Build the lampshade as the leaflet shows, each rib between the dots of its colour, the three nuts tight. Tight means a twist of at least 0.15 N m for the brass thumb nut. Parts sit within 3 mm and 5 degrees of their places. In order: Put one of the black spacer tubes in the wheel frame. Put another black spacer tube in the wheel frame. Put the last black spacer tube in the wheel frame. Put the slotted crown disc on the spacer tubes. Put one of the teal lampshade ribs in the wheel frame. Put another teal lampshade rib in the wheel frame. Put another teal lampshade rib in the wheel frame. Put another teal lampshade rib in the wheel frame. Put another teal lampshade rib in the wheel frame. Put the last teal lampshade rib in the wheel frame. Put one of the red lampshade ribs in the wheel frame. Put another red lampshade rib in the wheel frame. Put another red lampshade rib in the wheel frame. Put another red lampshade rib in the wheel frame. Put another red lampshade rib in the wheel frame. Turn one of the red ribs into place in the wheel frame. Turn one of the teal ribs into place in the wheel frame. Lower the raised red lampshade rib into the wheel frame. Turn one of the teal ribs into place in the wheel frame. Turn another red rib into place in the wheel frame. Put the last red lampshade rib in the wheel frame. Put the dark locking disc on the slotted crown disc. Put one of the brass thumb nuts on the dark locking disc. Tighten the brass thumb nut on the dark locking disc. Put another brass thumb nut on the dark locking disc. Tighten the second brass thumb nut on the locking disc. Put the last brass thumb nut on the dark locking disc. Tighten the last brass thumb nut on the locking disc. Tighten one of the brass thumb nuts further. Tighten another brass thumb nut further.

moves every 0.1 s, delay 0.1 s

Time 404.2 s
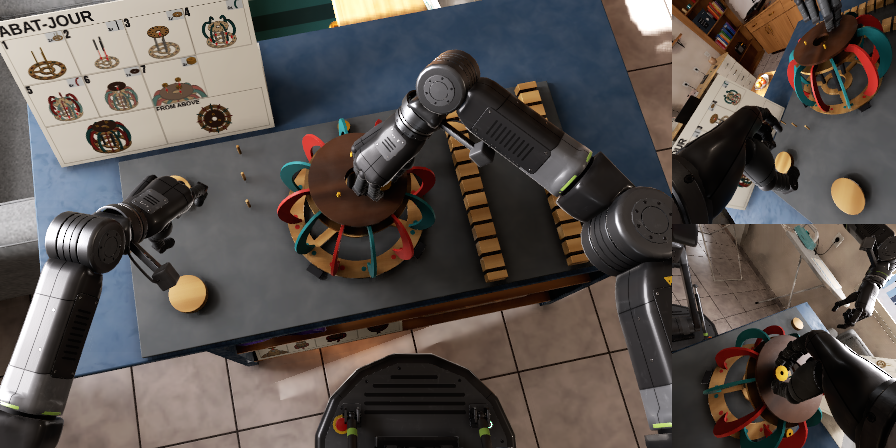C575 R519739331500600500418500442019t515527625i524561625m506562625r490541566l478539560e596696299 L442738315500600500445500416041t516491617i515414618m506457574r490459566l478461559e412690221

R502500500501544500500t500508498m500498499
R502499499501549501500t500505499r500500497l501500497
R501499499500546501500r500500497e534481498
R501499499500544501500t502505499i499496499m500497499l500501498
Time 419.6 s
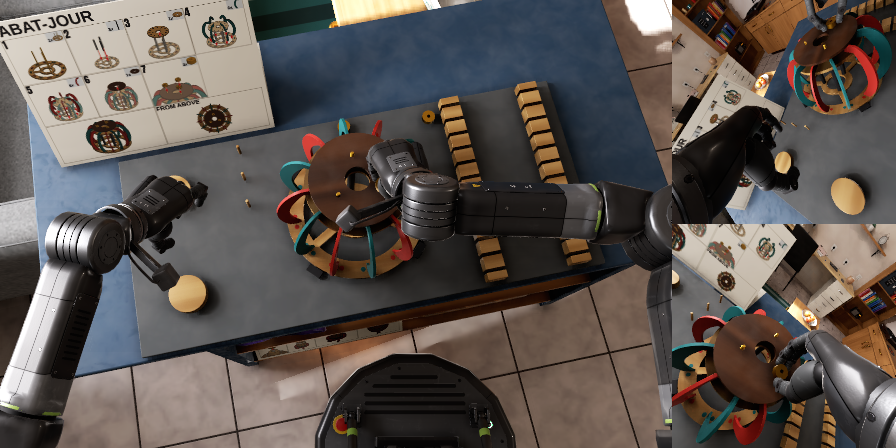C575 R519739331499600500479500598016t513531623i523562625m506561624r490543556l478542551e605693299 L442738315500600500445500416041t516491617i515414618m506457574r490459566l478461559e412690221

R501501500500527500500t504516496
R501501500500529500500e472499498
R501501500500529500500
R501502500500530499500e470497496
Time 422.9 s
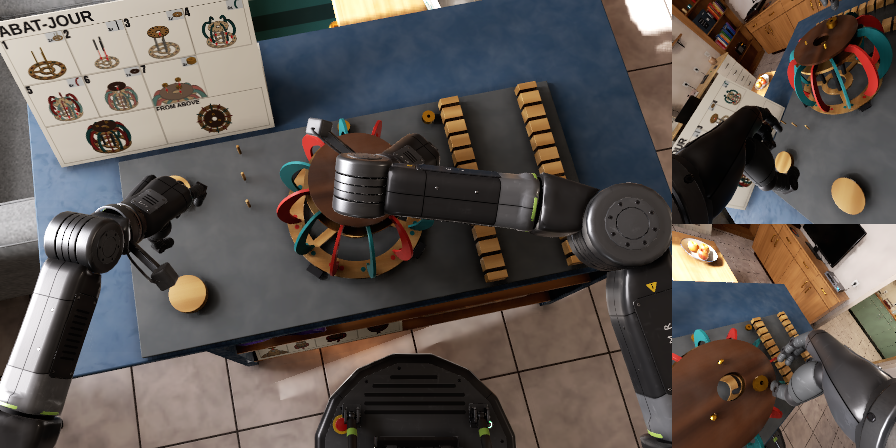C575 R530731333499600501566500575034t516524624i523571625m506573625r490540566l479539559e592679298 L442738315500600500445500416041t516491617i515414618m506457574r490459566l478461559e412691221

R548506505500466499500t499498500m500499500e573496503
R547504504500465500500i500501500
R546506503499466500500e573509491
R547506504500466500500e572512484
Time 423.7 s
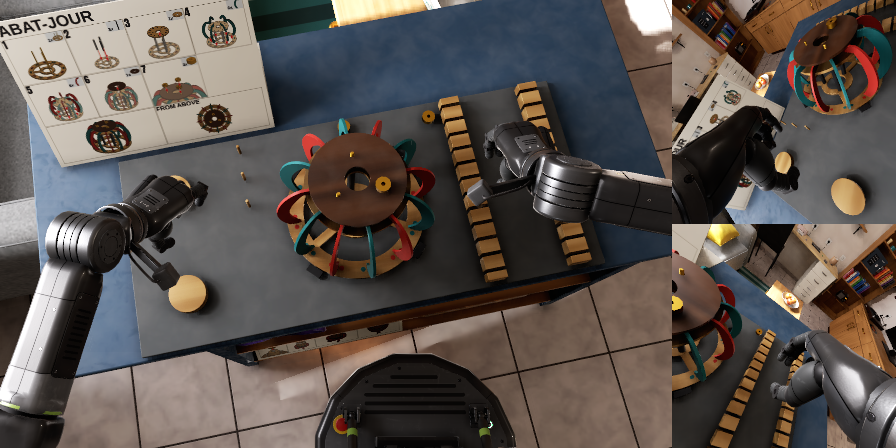C575 R570737337500600500473500596036t515522624i523572625m506572625r490540566l479539560e651683285 L442738315500600500445500416041t516491617i515414618m506457574r490459566l478461559e412690221

R534504503500474500500
R523502502500483500500
R512500501500491500500
hold
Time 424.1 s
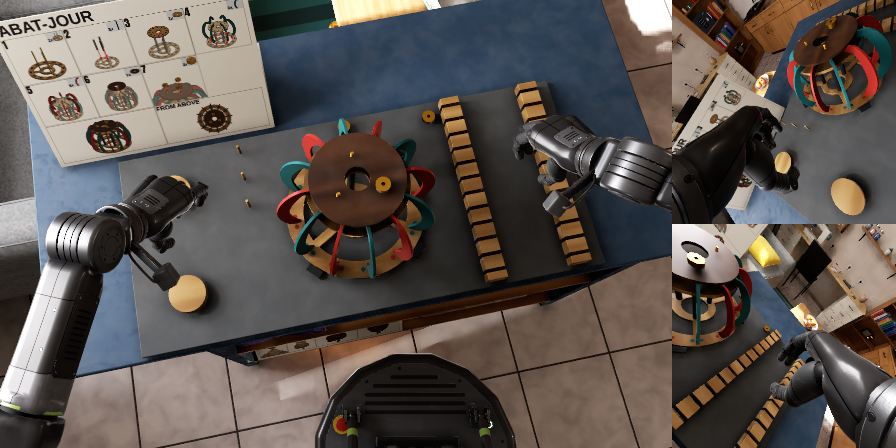C575 R580738338500600501448500585036t515522624i523572625m506572625r490540566l479539560e661686277 L442738315500600500445500416041t516491617i515414618m506457574r490459566l478461559e412690221

hold
hold
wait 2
R500499500 L500499498 B500500499
R498499501 L499499497 B500500497
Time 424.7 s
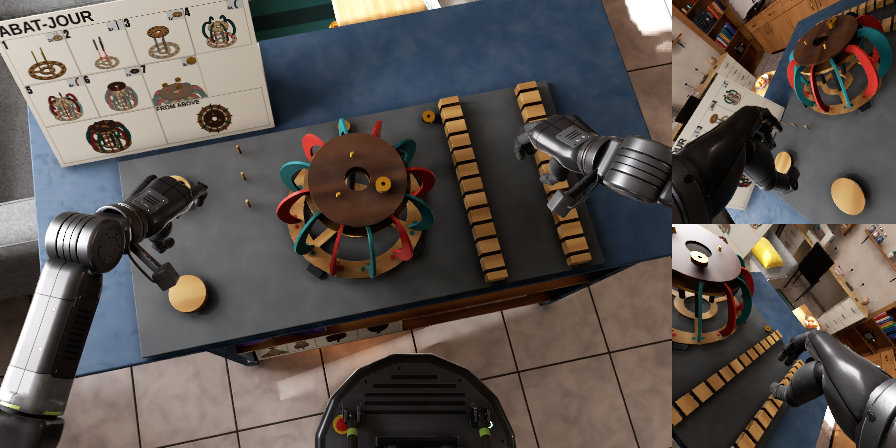C575 R580738338500600500448500585036t515522624i523572625m506572625r490540566l479539560e661686277 L442738315500600500445500416041t516491617i515414618m506457574r490459566l478461559e412690221

R495499501500499500500 L497499495500499500500 B500500494
R493500501500498500500 L495498493500498500500 B500500491
R491500502500497501500 L493498490500498500500 B500500489
R489499502500497501500 L491498489500497501500 B500500487
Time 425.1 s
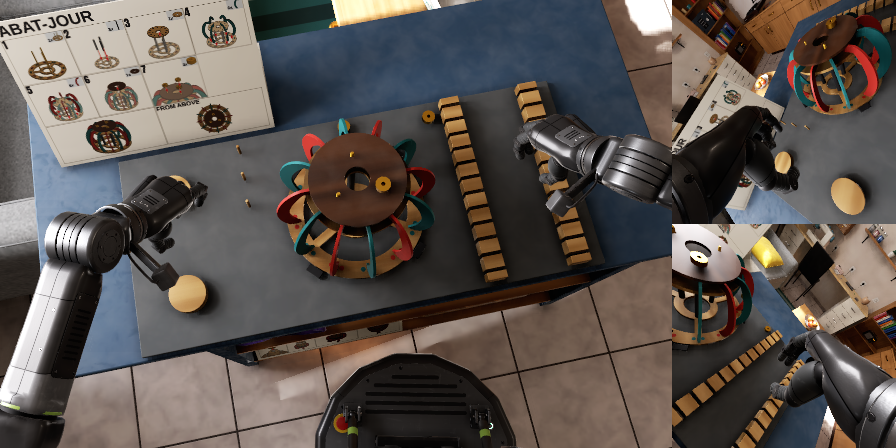C575 R580738339500600500447500585036t515522624i523572625m506572625r490540566l479539560e660686277 L442738315500600500445500417041t516491617i515414618m506457574r490459566l478461559e412691220

R488499502500497500500 L490499488500497501500 B500500485
R486499503500497500500 L489499486500496500500e501506482 B500500482
R484499504500496500500 L487499484500496500500e502508481 B500500480
R482499504501496500500 L486499483500496500500e501508479 B500500479
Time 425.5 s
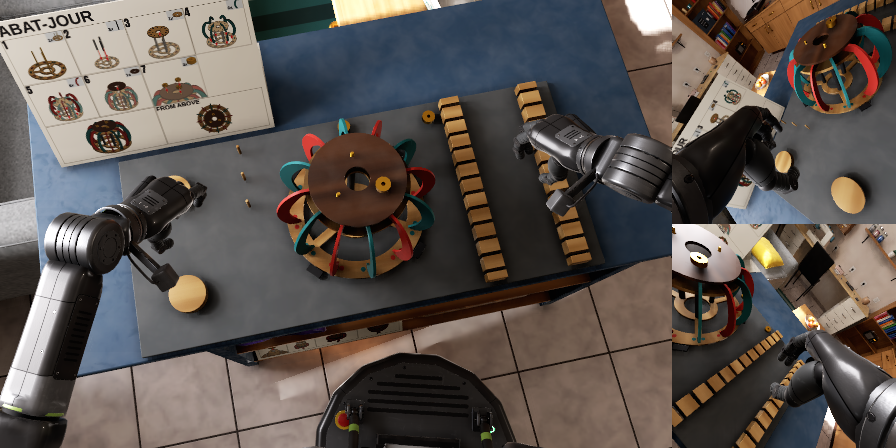C575 R580738338500600500447500585036t515522624i523572625m506572625r490540566l479539560e659686275 L441738315500600500445500416041t516491617i515414618m506457574r490459566l478461559e412693220

R481499504501496500500 L486498482500496500500e502508480 B500500478
R481500503500495500500 L485499481500495500500 B500500477
R480499504500495500500 L485499481500495500500 B500500476
R480499504500495500500 L484500481499495500500 B500500476
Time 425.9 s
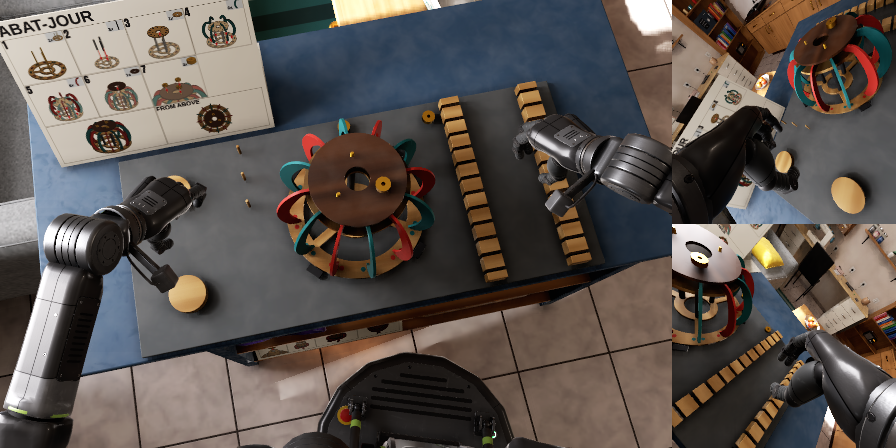C575 R579738338500600500447500585036t515522624i523572625m506572625r490540566l479539560e657686273 L441738315500600500445500416041t516491617i515414618m506457574r490459566l478461559e413697220

R480499504500495501500e484498512 L485499481500495500500 B500500476
R480499504500495501500e484497512 L485498481500495500500 B500500476
R481499504501496500500 L485499482500496500500 B500500477
R481500504500496500500 L485499482500496500500 B500500477
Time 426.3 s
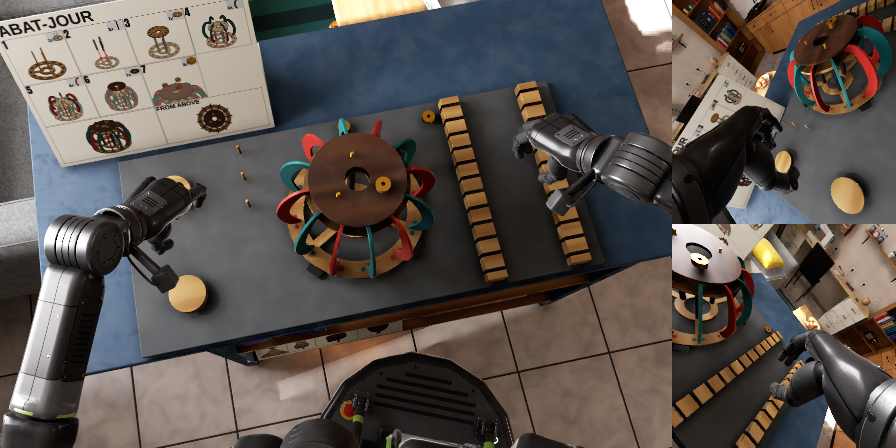C575 R579738338500600500447500585036t515522624i523572625m506572625r490540566l479539560e655686270 L441738315500600500445500416041t516491617i515414618m506457574r490459566l478461559e415699220

R483498504500496500500 L486498483500496500500 B500500478
R484500503500496500500 L488499485499496501500 B500500480
R486500503501496500500 L489499486499496501500 B500500482
R487500503500497501500 L490499488500497500500 B500500485
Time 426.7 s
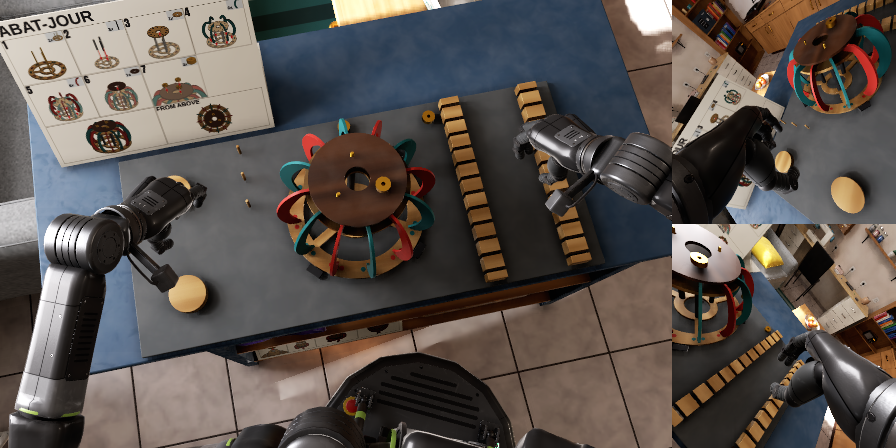C575 R580738338500600500447500585036t515522624i523572625m506572625r490540566l479539560e654686268 L441738315500600500445500416041t516491617i515414618m506457574r490459566l478461559e416700221

R489499503500497501500 L491499489500497500500 B500500486
R491499502 L493499491 B500500488
R493499501500498500500 L495499493500499500500e502505492 B500500491
R496500501 L497499495500499500500 B500500494
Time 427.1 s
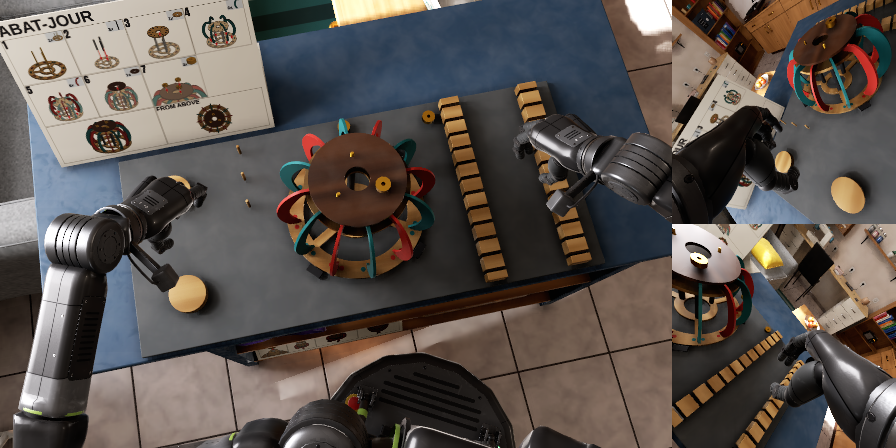C575 R580738338500600500448500585036t515522624i523572625m506572625r490540566l479539560e653687266 L441738315500600500445500417041t516491617i515414618m506457574r490459566l478461559e418701221

hold
hold
R501499500
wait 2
Lt500501500i500499501
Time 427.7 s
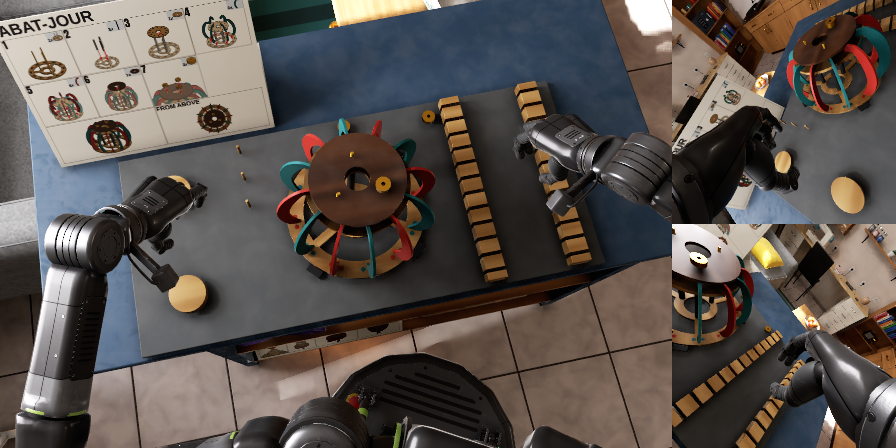C575 R580738339500600500448500585036t515522624i523572625m506572625r490540566l479539560e652687266 L441738315500600500445500417041t516491617i515414618m506457574r490459566l478461559e418702221

Lt500505503i501495504m499499509
Lt500511506i504488507m498488533
Lt496516506i505485506m499467546
Lt498514503i506489502m501446537
Lt503509500i505496500m502452517
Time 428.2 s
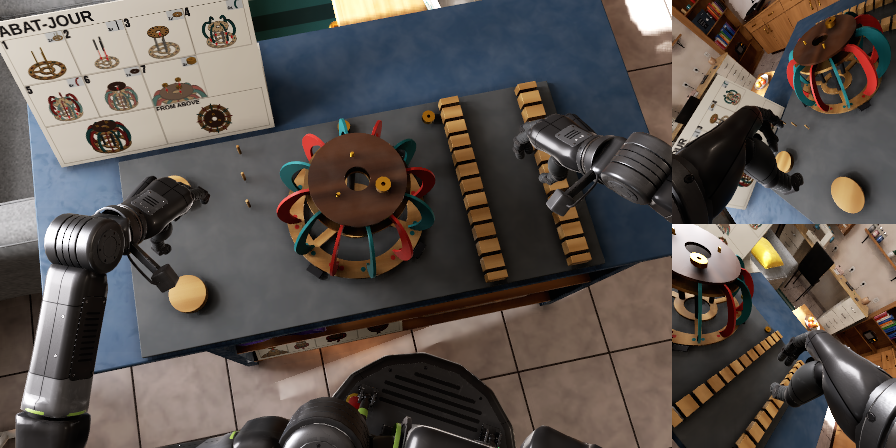C575 R580738339500600500448500585036t515522624i523572625m506572625r490540566l479539560e652687266 L441738315500600500445500417074t513506624i519398625m504435617r490459566l478461559e418702221

Lt502504499i503497499m501470503
Lm500487500
hold
L505498502500499500500t500496501i501504500m500506499
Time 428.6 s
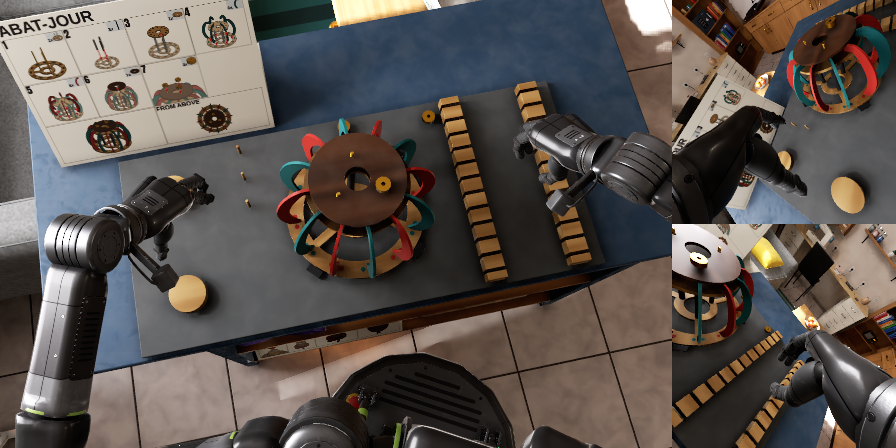C575 R580738339500600500448500585036t515522624i523572625m506572625r490540566l479539560e652687266 L441738315500600500445500417096t515512623i523396625m506394626r490459566l478461559e418702221

L514497508500497500500t500490501i501510500m500512499
L526496516500495500500t500485501i500510500m500511500
L538495523500492500500t500487500i500507498m500512500
L545495528500491500500t500488500i500508499m500512500
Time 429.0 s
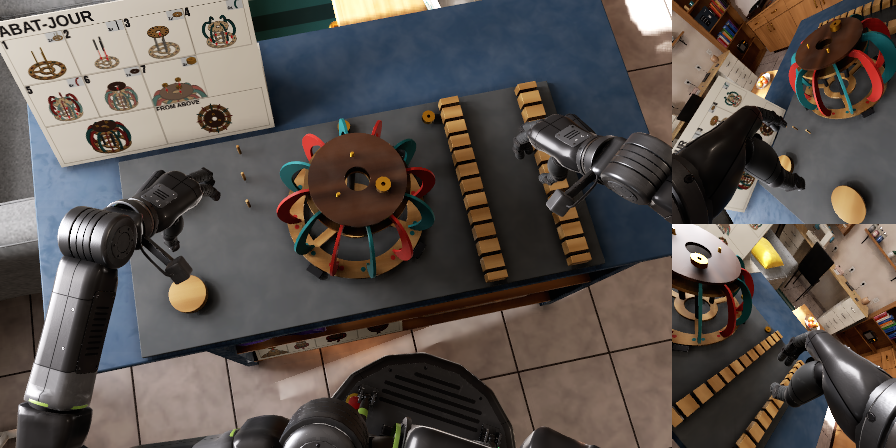C575 R580738338500600500448500585036t515522624i523572625m506572625r490540566l479539560e652687266 L449737319500600500449500414078t515499624i524408626m506406625r490459566l478461559e417699227

L547494530500490500500t500487500i500512500m500512500e498490543
R501500500 L547494529500490500500t500487500i500513500m500512500
L547493529501490500500t500489500i500513500m500512500
L548494529501490500500t500498500i500501500m500501500
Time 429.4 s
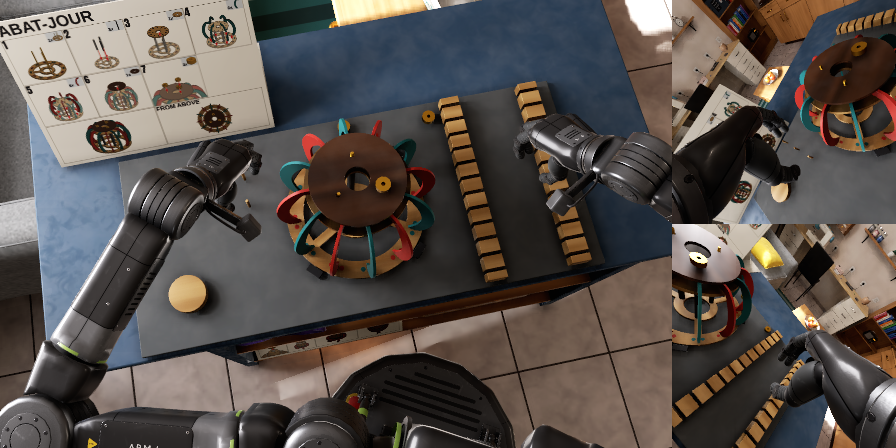C575 R580738339500600500448500585036t515522624i523572625m506572625r490540566l479539560e652687266 L468735332500600499462499407047t515484624i524421625m506422625r490459566l478461559e417694247

L548494529500489500500t500502500i500501500m500501500
L547493529500489500500t500498500i500503500m500502500
L547493528501490500500t500497500i500503500m500503500
L547493528501490500500t500499500i500501500
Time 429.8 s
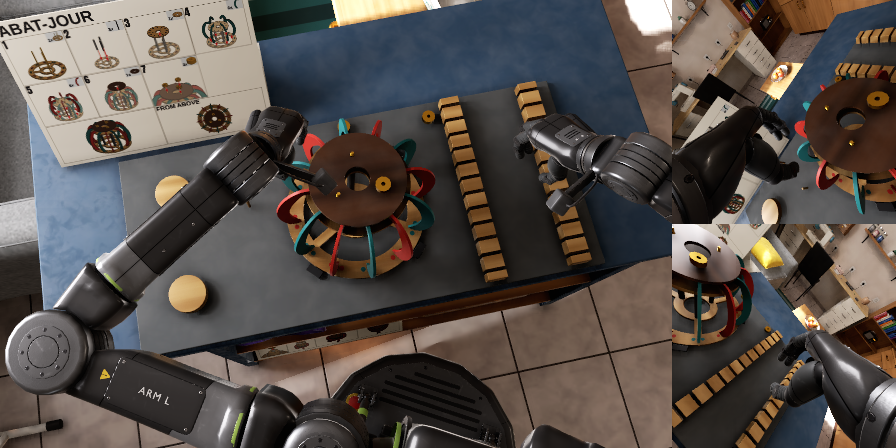C575 R580738339500600500448500585036t515522624i523572625m506572625r490540566l479539560e652687266 L487733344500600499476499403041t515482624i524426625m506426625r490459566l478461559e424688271

L546493528501490500500t500499500i500501500e533486551
L547494529501490500500t500495499i500503499m500503499r500500499l500500499e537485549
L547496528501490500500t500499500i500500501m501500500r500500501l501500500
L545503527500490500500t500496500i500502500m500502500r499500500
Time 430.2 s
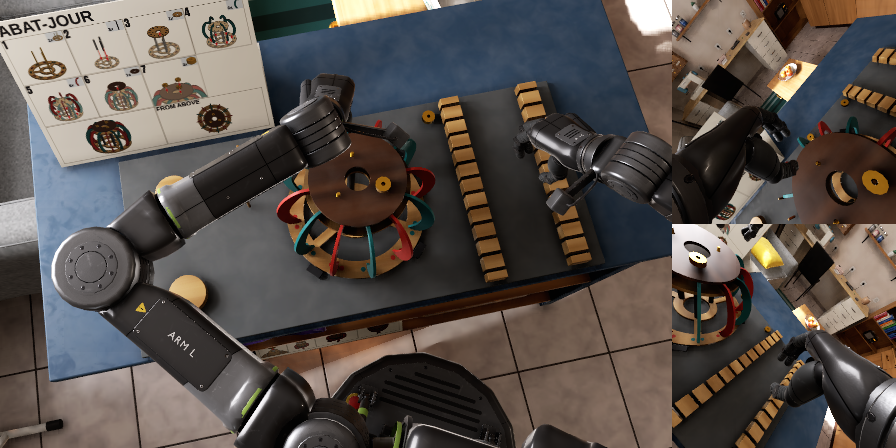C575 R580738339500600500448500585036t515522624i523572625m506572625r490540566l479539560e652687266 L507731357500600500490500400035t515478624i524428625m506428625r490459565l478461559e440683292

L544509527500490500500t500501500i500500501m500500501r500500501l500500501
L541520525501491500500
L539529522501492500500
L535535520501492500500e543510524
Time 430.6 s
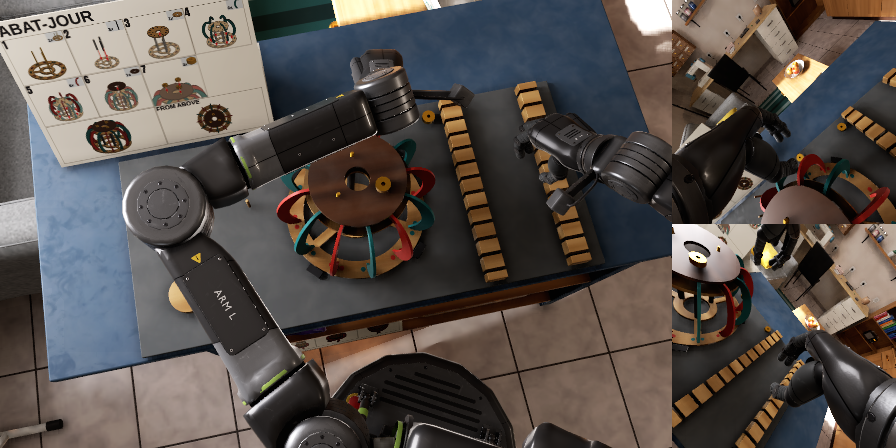C575 R580738339500600500448500585036t515522624i523572625m506572625r490540566l479539560e652687266 L525737368500600500504500400036t515479624i524428626m506428626r490459566l478461560e458684306

L532538519501493500500i500500499
L531539519501493500500
L530541518500494500500
L526543516501495500500
